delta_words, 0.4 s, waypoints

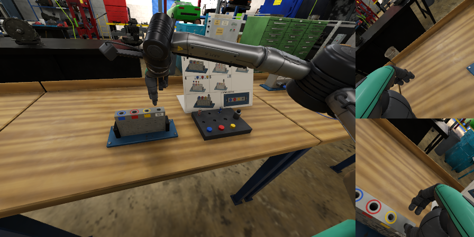R -72 227 382, 1 100 0, -24 0 97, 26, tips 15 27 124, 24 67 125, 6 67 126, -10 41 63, -21 39 56. L -393 86 210, 0 100 0, 25 0 -97, 96, tips 15 12 123, 21 -106 124, 4 -106 125, -13 -107 122, -28 -104 102. Base. Head -15 28. Camera 385, 3 63 77, 100 -5 0

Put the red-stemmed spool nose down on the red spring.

R right 148 down 14 away 69 tipaway 0 open 1t500500500i500500500m500500500r500499503l501500504 L right 1 tipaway 0 B500500500
